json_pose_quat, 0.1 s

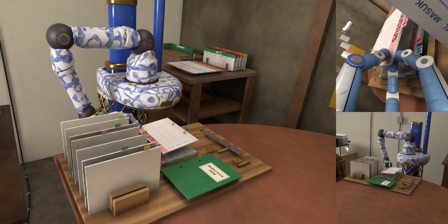R 280 -123 72, 84 55 -3, 1 -7 -100, 3, tips 0 -12 147, 7 6 146, -6 5 146. Base. Camera 1072 -516 524, -77 51 -39, 53 84 6
{"arm": {"position": [0.280, -0.123, 0.072], "rotation": [0.602, -0.642, 0.322, -0.349], "gripper": 0.003, "thumb": [0.000, -0.012, 0.147], "index": [0.007, 0.006, 0.146], "middle": [-0.006, 0.005, 0.146]}, "base": [0.000, 0.000, 0.000]}

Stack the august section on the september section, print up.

{"arm": {"position": [0.280, -0.123, 0.069], "rotation": [0.598, -0.646, 0.322, -0.349], "gripper": 0.006, "thumb": [0.000, -0.014, 0.146], "index": [0.008, 0.006, 0.145], "middle": [-0.007, 0.006, 0.145]}}
